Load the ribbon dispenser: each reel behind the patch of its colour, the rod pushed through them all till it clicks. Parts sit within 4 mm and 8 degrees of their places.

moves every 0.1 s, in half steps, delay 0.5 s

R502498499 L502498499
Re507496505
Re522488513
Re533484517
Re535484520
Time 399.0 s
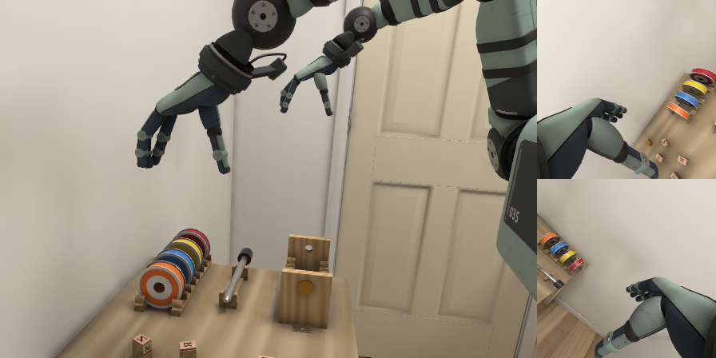C514 R523518467500600499403501525081t513490603i518589604m503590605r489590602e584460409 L476531377500600500597500475081t513510603i518411604m503411605r489410602e539471315

Re527488518
hold
R502500499 L502500499
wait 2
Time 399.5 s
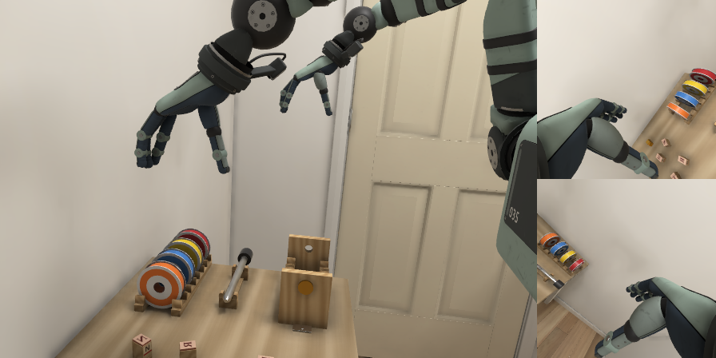C514 R523518467501600499403501525081t513490603i518589604m503590605r489590602e588458411 L476531377500600500597500475081t513510603i518411604m503411605r489410602e539471315

hold
B500496497
B499484489
B498469479
B497457471
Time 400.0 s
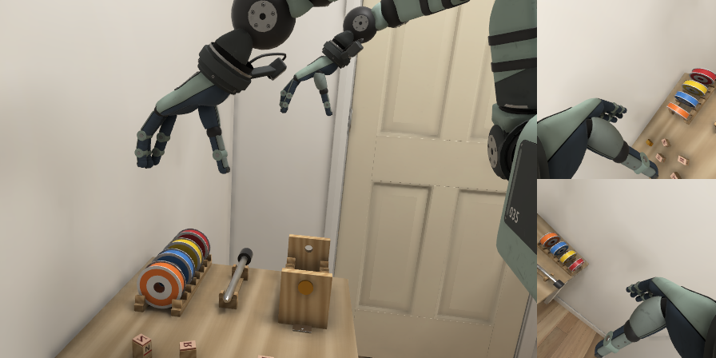C514 R523519467501600499403501525081t513490603i518589604m503590605r489590602e592456413 L476531377500600500597500475081t513510603i518411604m503411605r489410602e539471315

B497453467
B497456470
B498467477
B499483488
hold
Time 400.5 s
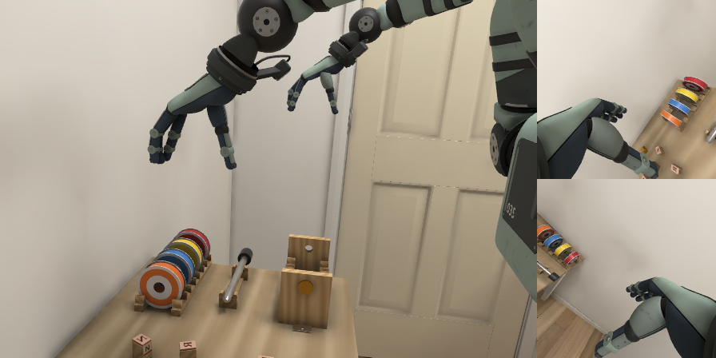C514 R529518477501600500404501529081t513490603i518589604m503590605r489590602e596456420 L479532389501600500596500471081t513510603i518411604m503411605r489410602e540471324

hold
hold
hold
hold
hold
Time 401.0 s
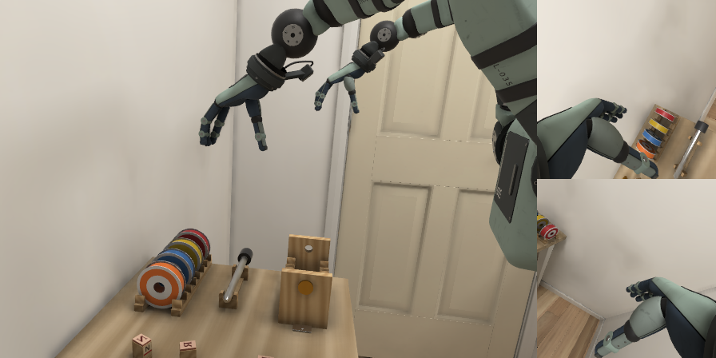C514 R546519503500600499407501537081t513490603i518589604m503590605r489590602e607456440 L489531420500600499593500463081t513510603i518411604m503411605r489410602e543471349

hold
hold
hold
hold
Li500499500
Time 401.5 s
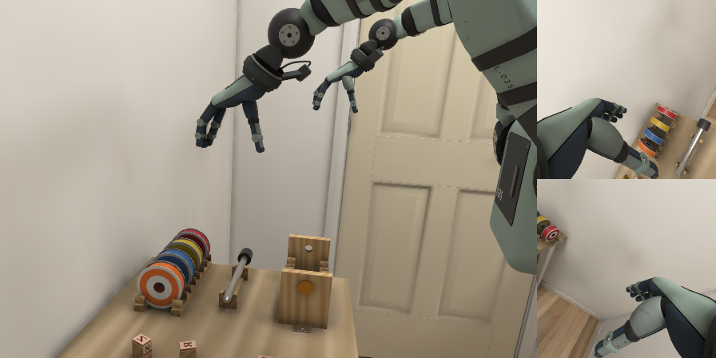C514 R545519502500600499407501537081t513490603i518589604m503590605r489590602e607456439 L488531418500600499593500463081t513510603i518411604m503411605r489410602e542471349

Lt500504499i500495498m500498499r500499500
Lt499511494i500489494m500491495r500495497
Lt500517489i500483489m500486491r500488493
Lt500516489i500484488m500485490r500485490
Lt500511491i500488491r500485489
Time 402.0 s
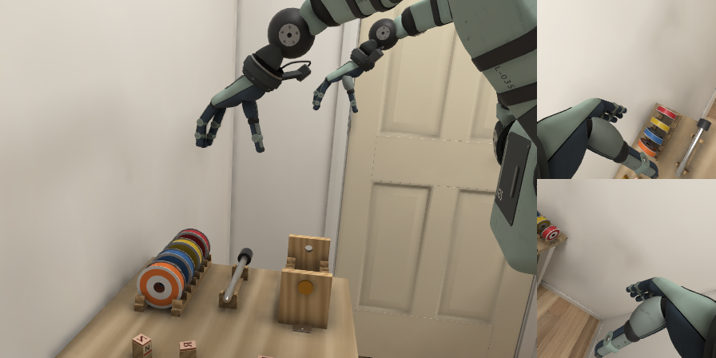C514 R545518501501600499407501537081t513490603i518589604m503590605r489590602e607456439 L488531418500600499593500463081t513510603i518411604m503411605r489410602e543471349

Li500493493m500491494
Lm500495496r500494495
hold
L498506501500498500500t500498501i500507505m500504503r500503503
L483528507500494500500t500495505i500511508m500508507r500507506
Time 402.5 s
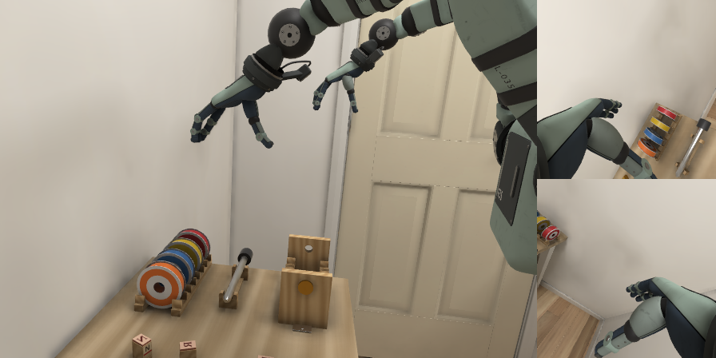C514 R545518501501600499407501537081t513490603i518589604m503590605r489590602e607456439 L488531418500600499593500463081t512527593i518395595m503396596r489397594e543471349

L465554512500490500500t501492507i500513509m500511508r500511508
L451576516500486500500t500490508i500506504m500511507r500511508
L444588521501482502500t500492505i500506503m500506503r500506504
L442594522501482502500t500494504i500503502m500504503r500505503
L444594521501482502500t500498501i500502501m500501500r500502501
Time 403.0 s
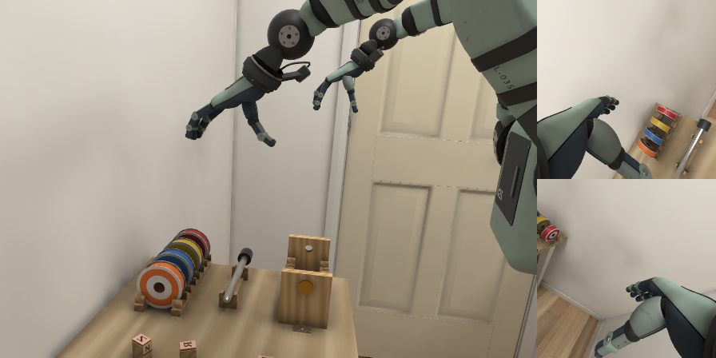C514 R545518501500600499407501537081t513490603i518589604m503590605r489590602e607456439 L487533418500600499593499464081t512530590i518393593m503392593r489391590e542471349

L449596517501482502500t500494501i500508503m500505501
L458592513501486502500t500504497i500501500m500501500
L474580508500492500500t500501500i500499500
L488560503t500496502i500499500m500499500
L497530499t500480506i500509503m500504501
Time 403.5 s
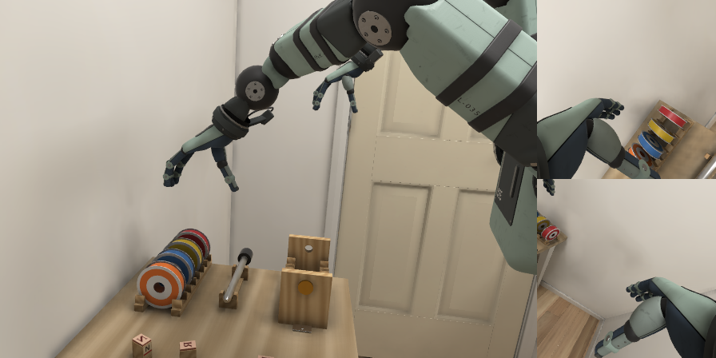C514 R545519502501600499407501537081t513490603i518589604m503590605r489590602e607456439 L473554423500600500597500477081t512518599i518404600m503403602r489403598e534482361

Lt500501499i500499500m500499500
Lt500504498
L503498498
hold
hold
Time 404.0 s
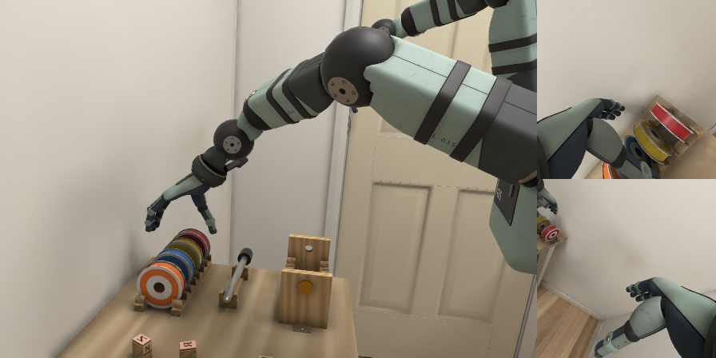C514 R545519502501600499407501537081t513490603i518589604m503590605r489590602e607456439 L465575426501600500599499486081t512516601i518406601m503405602r489404599e529498372

L503498498
hold
hold
L502498496
hold
Li500502500r500501500
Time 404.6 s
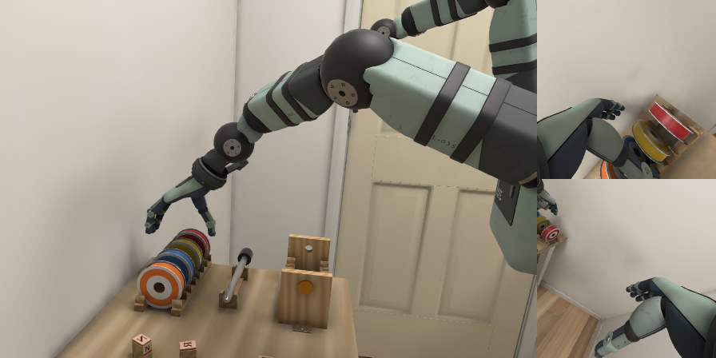C514 R545519501501600499407501537081t513490603i518589604m503590605r489590602e607456439 L465575426500600500599500486081t512516600i518405601m503404602r489404599e529499372

L502512499t500499501i500503501r500502501
L499534498t500495502i500505502m500502500r500507503
L497546499t500499501i500500501m500502501r500501501
L497544499501498502500t500496502i500503502m500505503r500503502
L500540500t500495503i500505503m500507504r500505501
L502534499t500491503i500509502m500510502r500509502
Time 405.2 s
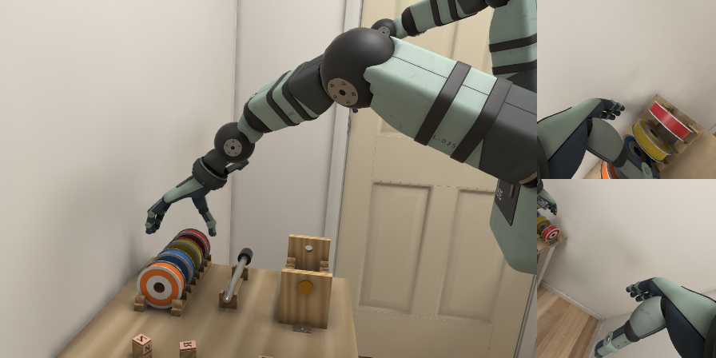C514 R545519501501600499407501537081t513490603i518589604m503590605r489590602e607456439 L465575426500600500599500486081t512516600i518405601m503404602r489404599e529498372

L502522499t500490503i500511502m500511501r500511501
Lt500491501i500511500m500511500r500510500
Lt500501500i500496499m500505500r500505500
Lt500503499m500501500r500502500
Lt501492502i500498500m500502500
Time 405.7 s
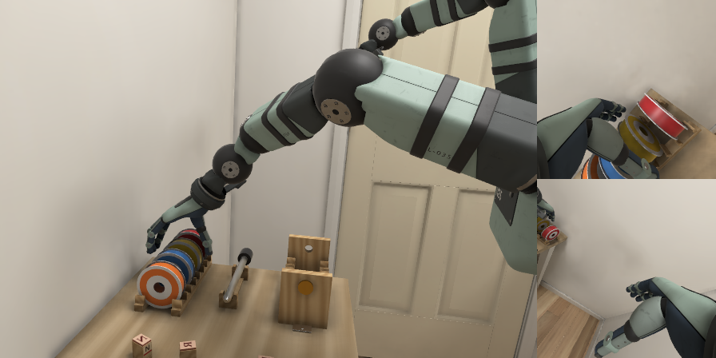C514 R545519501501600499407501537081t513490603i518589604m503590605r489590602e607456439 L464586426500600500599500487081t512512602i518410604m503409604r490409601e527505374

Lt501485502i500505501m500504500
Lt500481502i500508502m500505500
Lt500484502m500506501
Li500506501m500508500r500501500
hold
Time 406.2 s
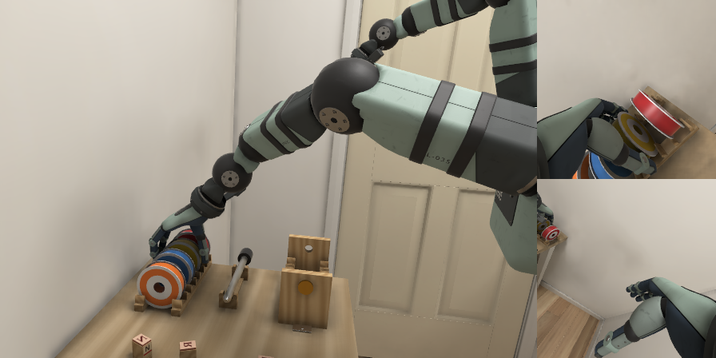C514 R545518501500600499407501537081t513490603i518589604m503590605r489590602e607456439 L464589426500600500599500487079t512508604i518414605m503419605r490421602e527507374

L502490499i500505501
L502462499e501488494
L506432498
L517408496
L535404496
L568422493
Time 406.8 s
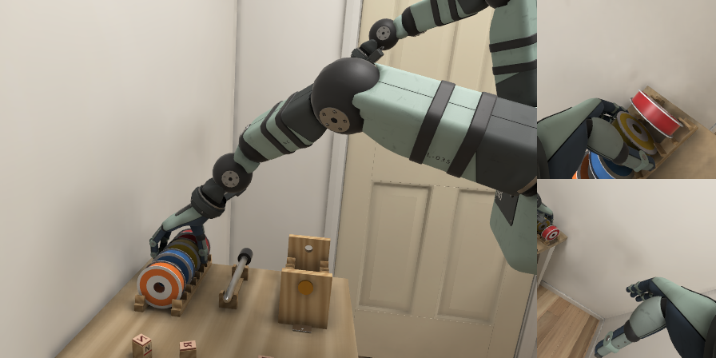C514 R545518501500600499407501537081t513490603i518589604m503590605r489590602e607456439 L465589426500600500599500487073t513504605i518418606m503419605r490422602e527507374

L595450492
L609472490
L611486490
L613490489
L613490489e521472496
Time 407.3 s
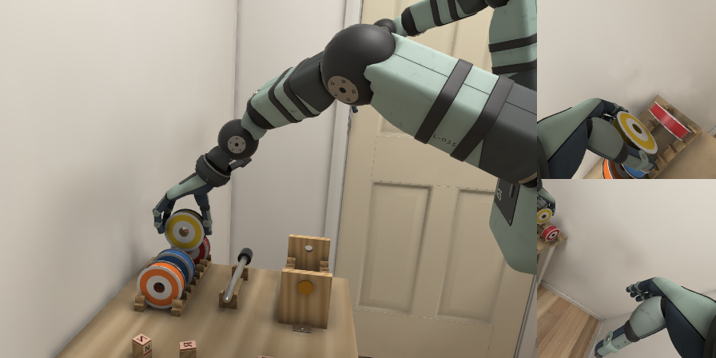C514 R545518501501600499407501537081t513490603i518589604m503590605r489590602e607456439 L468571426499600500599501487073t513503605i518417606m503418605r490422602e529496371

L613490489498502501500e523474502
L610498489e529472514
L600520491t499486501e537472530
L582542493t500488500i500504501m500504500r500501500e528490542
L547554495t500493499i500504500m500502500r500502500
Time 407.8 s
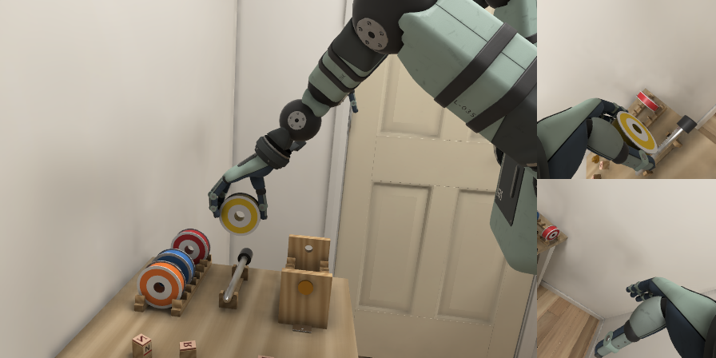C514 R545518501501600499407501537081t513490603i518589604m503590605r489590602e607456439 L495564424500600501599500487073t513503605i518417606m503418605r490422602e535482364

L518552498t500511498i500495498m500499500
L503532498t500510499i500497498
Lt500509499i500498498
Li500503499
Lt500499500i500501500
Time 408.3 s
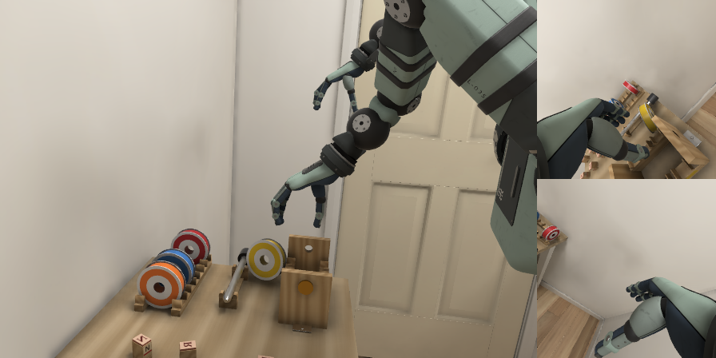C514 R545518501500600499407501537081t513490603i518589604m503590605r489590602e607456439 L522567422499600500599501486053t512490606i517422607m503425605r490422602e543476370

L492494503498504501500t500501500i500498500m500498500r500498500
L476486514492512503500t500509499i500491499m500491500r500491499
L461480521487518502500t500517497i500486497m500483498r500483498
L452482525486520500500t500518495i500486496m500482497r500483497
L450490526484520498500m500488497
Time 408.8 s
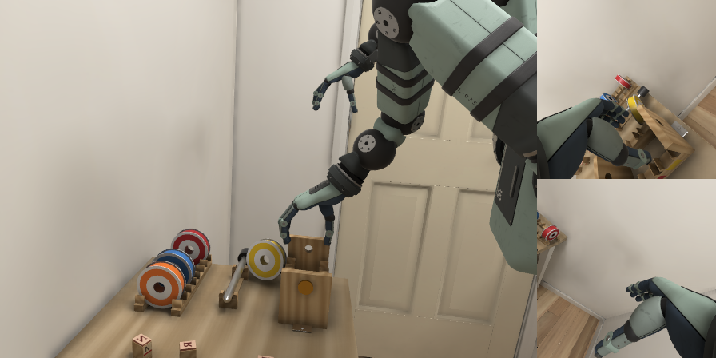C514 R545519502501600499407501537081t513490603i518589604m503590605r489590602e607456439 L524574422499600500599501486061t512497605i518422605m503425605r490424602e542479374

L450500526483520492500
L455508526482518488500
L460514522482516488500
L472512516487512492500
L490506507
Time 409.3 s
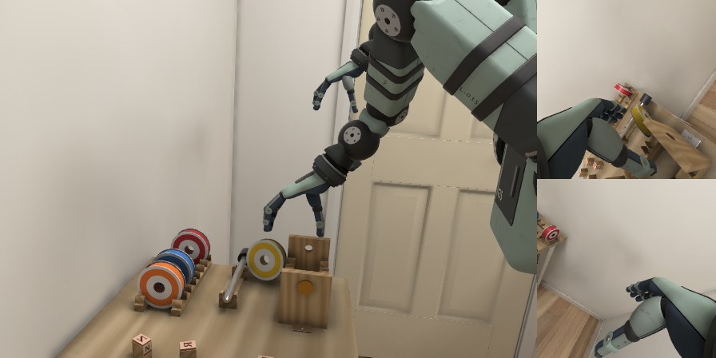C514 R545519502501600499407501537081t513490603i518589604m503590605r489590602e607456439 L516571426498600492597500475081t512511602i518409603m503410604r490409601e542479373

hold
R502498496
hold
L501512494t500497502i500503502m500503502r500503501
L501534490i500503501m500501500
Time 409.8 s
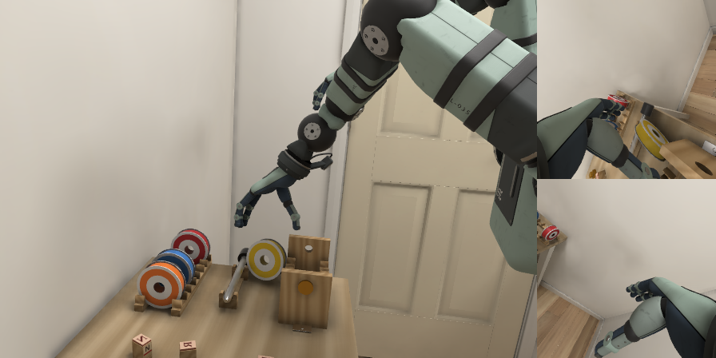C514 R545519502501600499407501537081t513490603i518589604m503590605r489590602e607456439 L505573432504597477591487462081t512516600i518405601m503404602r490404599e540484378

L501546487t500500501i500502501m500501501r500502501
L501546487t500499500i500502501m500501500
L503540486t500495501i500504502m500502501r500505502
L504536488t500498501i500501501m500501501r500501501
L502526492t500496502i500504501m500504502r500503502
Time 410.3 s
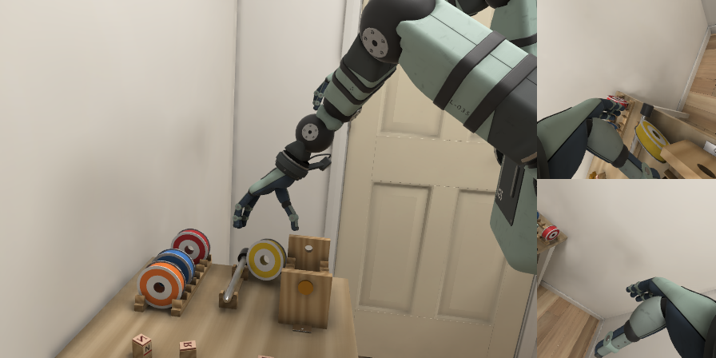C514 R545519502500600499407501537081t513490603i518589604m503590605r489590602e607456439 L505574432504597477591487461081t512516600i518405601m503405602r490405599e540485378

L501512494t500495503i500506502m500507502r500505501
Lt500491502i500509501m500510501r500509501
Lt500490502i500508501m500511501r500511500
Lt500490501m500511500r500510500
Lt500500501i500502500m500501500r500504500
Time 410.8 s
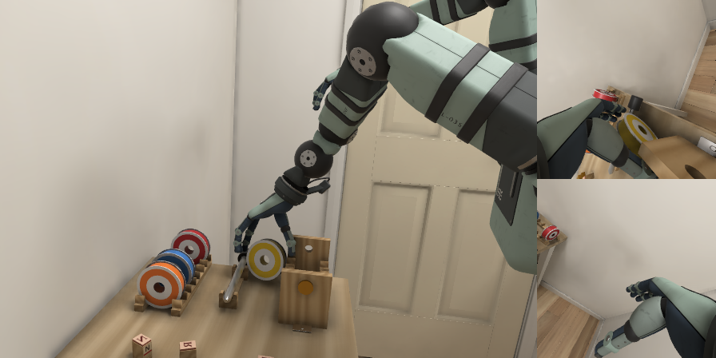C514 R545519502501600499407501537081t513490603i518589604m503590605r489590602e607456439 L505586429504597477591487461081t512512602i517410604m503407603r490409601e537490379

Lt500494503i500506501m500501500r500502500
Lt500487503i500510501m500504500
Lt500483503i500511502m500505500
L503492498m500505500
L503480498t500484502i500513501m500507500r500503500
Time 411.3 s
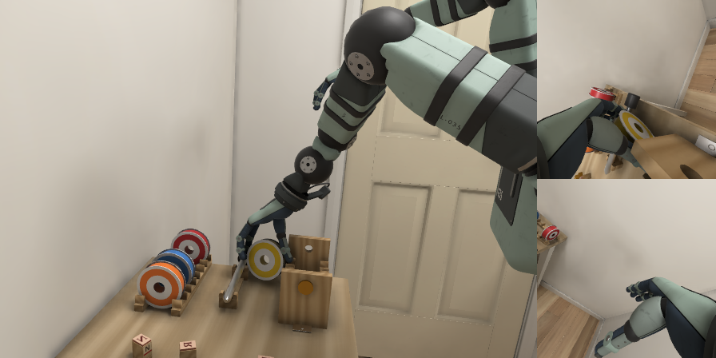C514 R545519502500600499407501537081t513490603i518589604m503590605r489590602e607456439 L505587428504597477591487461078t512508603i517417605m503417605r490421602e536491380

L502464499501498502500
L501450497504492502500e505478482
L508438494509488503500
L519432489512486504500
L535440484513484506500
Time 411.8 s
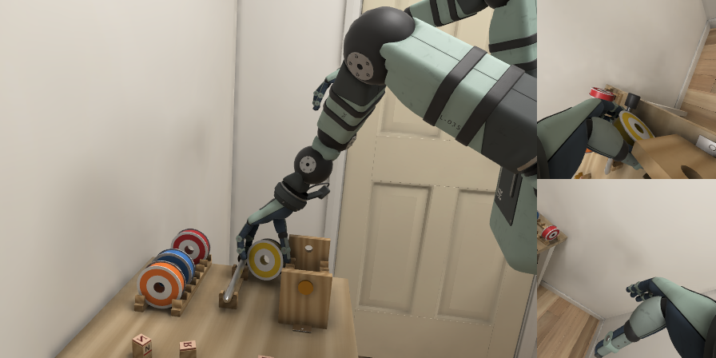C514 R545519502501600499407501537081t513490603i518589604m503590605r489590602e607456439 L505587428504597477591487461073t512504605i518419605m503418605r490422602e536491379

L552460477516482506500
L563478472518478505500
L569490470518476505500
L560504474515480504500
L542522484509490503500
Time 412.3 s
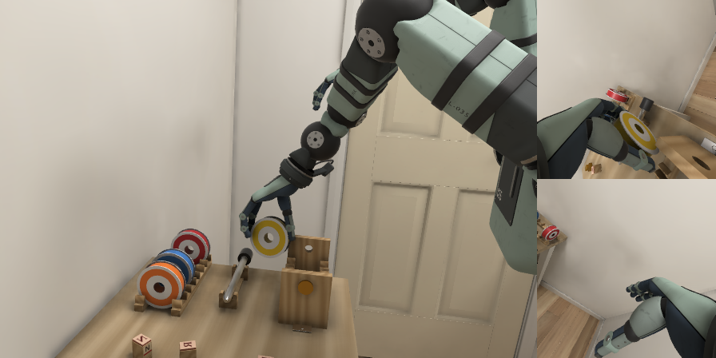C514 R545519502501600499407501537081t513490603i518589604m503590605r489590602e607456439 L507574428504598483594491467072t512504605i518420605m503419605r490425602e539483374

L523526492504496502500
L508516497
L501504497
hold
Lt502484502i499511500
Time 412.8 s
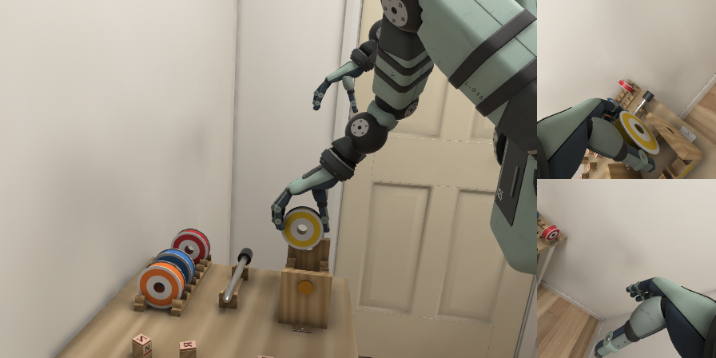C514 R545519501500600499407501537081t513490603i518589604m503590605r489590602e607456439 L522568422500600498599499485072t512504605i518420605m503419605r490425602e543476371

hold
L502500499
L502512499502498499500
L501524497
L501528497
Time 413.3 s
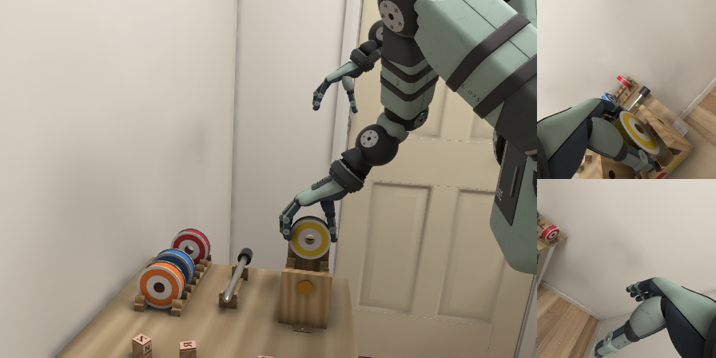C514 R545519502501600499407501537081t513490603i518589604m503590605r489590602e607456440 L525572421499600499599500486072t512504605i518420605m503419605r490425602e544477373

L501526497t500488502i499509501m501504500
L502524496t500496501i500503501m500501500e486522512
L503522498t500501500i500499500m500499500
L502514499r500499500
Li500499500m500499500r500498500
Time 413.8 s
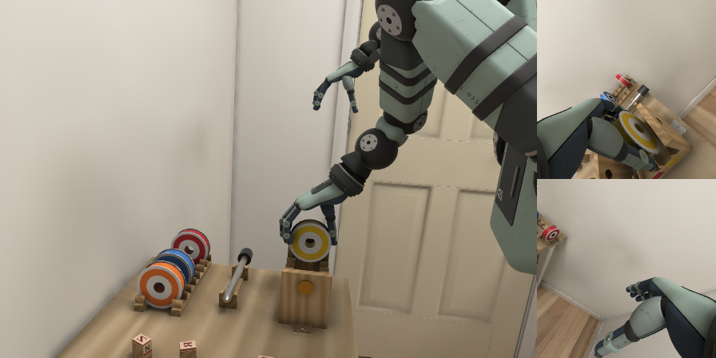C514 R545519502500600499407501537081t513490603i518589604m503590605r489590602e607456439 L525575421500600500599500487072t513504605i517420605m503419605r490425602e543479374

Lt501500500i500499500m500499500
Lt500502499i500497500m500497500r500496500
Lt500507497i500494500m500491500r500491500
Lt499510495i500490497m500490498r500485499
Lt499507496r500486498
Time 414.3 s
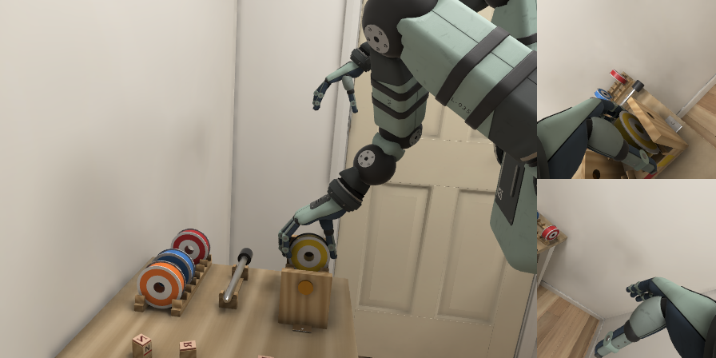C514 R545519502500600499407501537081t513490603i518589604m503590605r489590602e607456439 L525581421500600500599500487076t513507604i517418605m503418605r490425602e540483377

Lt500503499i500496498
Lt500499501
Lt500499501
L502484499
L502458499
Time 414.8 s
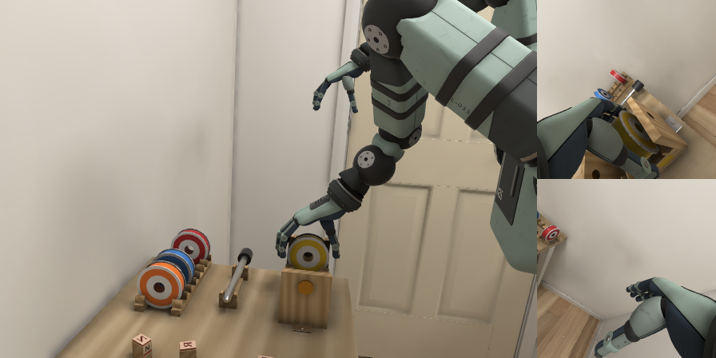C514 R545519502501600499407501537081t513490603i518589604m503590605r489590602e607456439 L525581421500600500599500487081t513514601i518410603m503409604r490412602e540483377

L493432500t500503499i500498499m500498499r500497498
L476418504
L450430512i500498499
L423460522t500501499
L405488527
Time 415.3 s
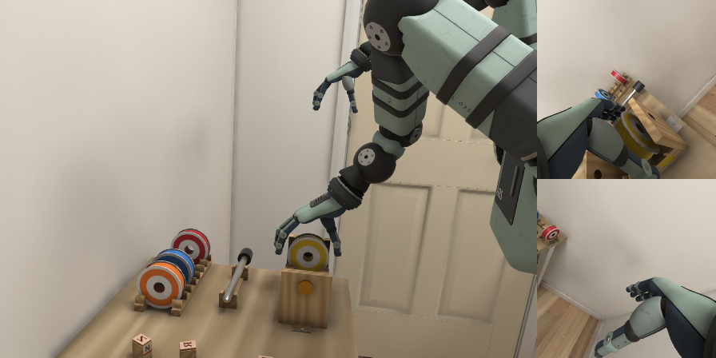C514 R545519502501600499407501537081t513490603i518589604m503590605r489590602e607456439 L525579421500600500599500487081t513514601i518407602m503407603r490406601e541482377

L397502530
L399504529
L401504528e476544521
L401502528
L399504529
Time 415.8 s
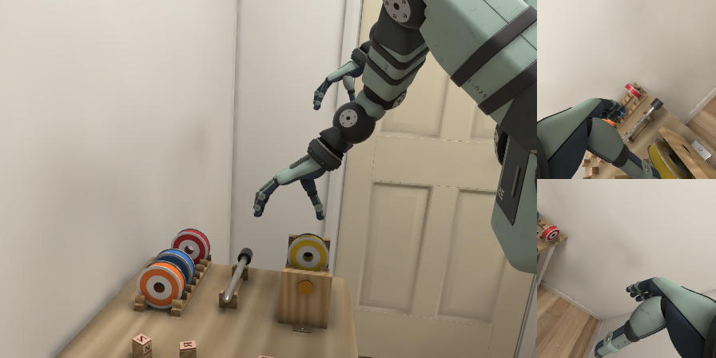C514 R545518501500600499407501537081t513490603i518589604m503590605r489590602e607456440 L512564425500600500599500487081t513517600i518405601m503405602r490404599e542476368

L402508530501502502500
L404520528
L422532521
L456544510
L485536503
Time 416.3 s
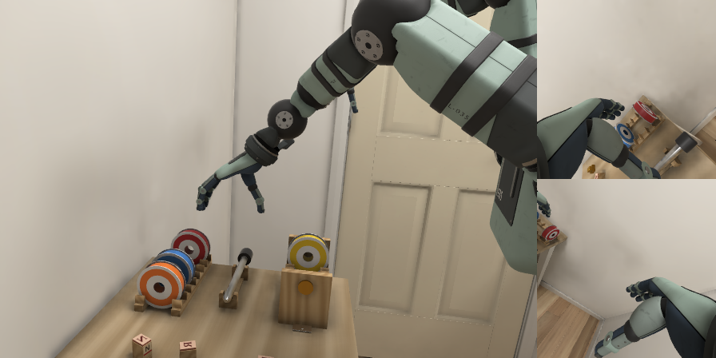C514 R545519501500600499407501537081t513490603i518589604m503590605r489590602e607456439 L485565433500600500599500487081t513517600i518405601m503405602r490404599e537486373

L497518499
hold
hold
hold
L503520498t500499500i500501500m500501500r500502501
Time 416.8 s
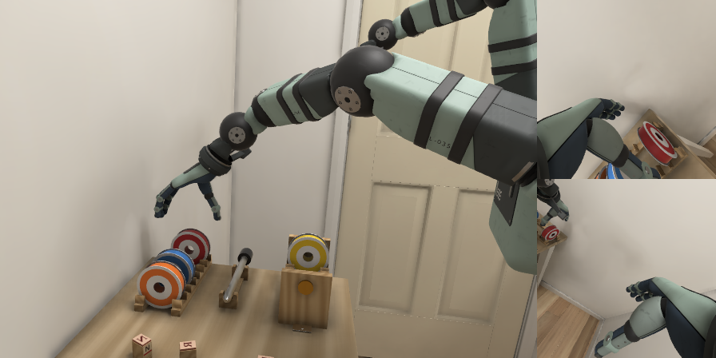C514 R545519502501600499407501537081t513490603i518589604m503590605r489590602e607456439 L466573439500600500599500486081t513517600i518405601m503405602r490404599e534502385

L508542497499500498500t500494502i500504502m500502501r500507504
L508552497t500497502m500503502r500503502
L506546498t500495503i500506503m500506503r500505502
L503540498t500494503i500507503m500509502r500506501
L503532498t500491502i500510502m500511501r500509501
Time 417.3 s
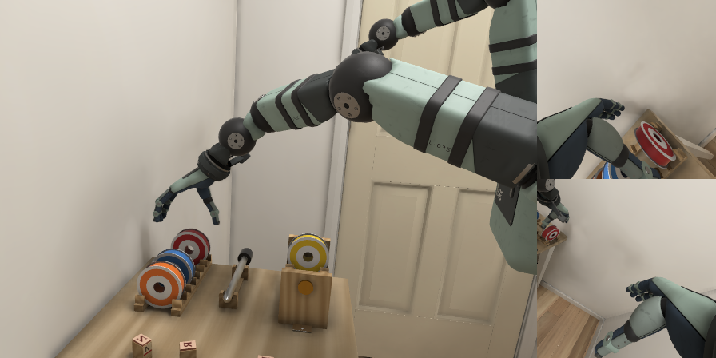C514 R545519502500600499407501537081t513490603i518589604m503590605r489590602e607456439 L465575439499600500599501486081t513517600i518405601m503405602r490404599e534504385

L502518499t500489501i500509501m500511500r500510500
Lm500505500r500510500
L502500496t500504499i500501500m501500500r500505500
Lt500499501i500504501m500501500r500503500
Lt500493503i500507502m500504501
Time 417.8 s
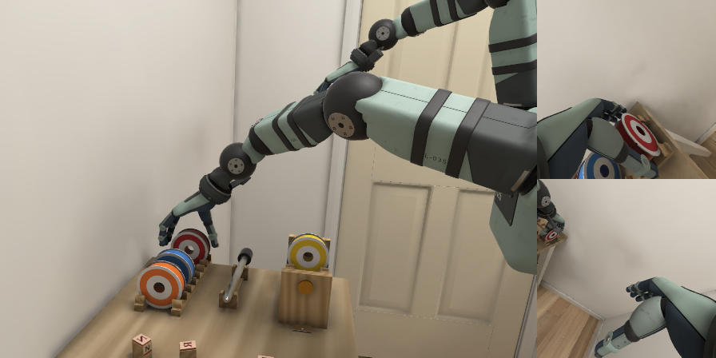C514 R545519502501600499407501537081t513490603i518589604m503590605r489590602e607456439 L466587439500600499599499486081t513510603i518413605m503413605r490412602e532510386

Lt500489503i500508502
Lt500489502i500509501m500508500
Lt500486502i500512500r500504500
Lm500508499r500505500
Lm500507500
